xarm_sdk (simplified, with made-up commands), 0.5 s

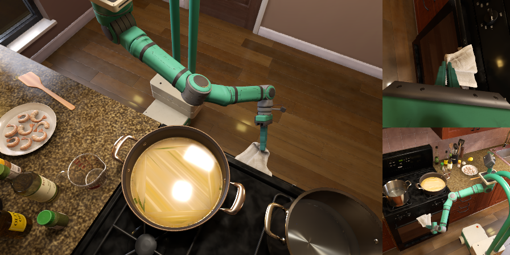R 16 783 849, 66 45 -60, 73 -22 65, 5. Camera 613 707 1900, -41 -24 -88, -54 84 2
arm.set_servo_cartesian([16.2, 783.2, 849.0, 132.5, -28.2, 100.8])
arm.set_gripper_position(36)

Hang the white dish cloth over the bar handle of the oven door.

arm.set_servo_cartesian([45.6, 785.3, 780.2, 133.2, -26.3, 101.2])
arm.set_gripper_position(0)
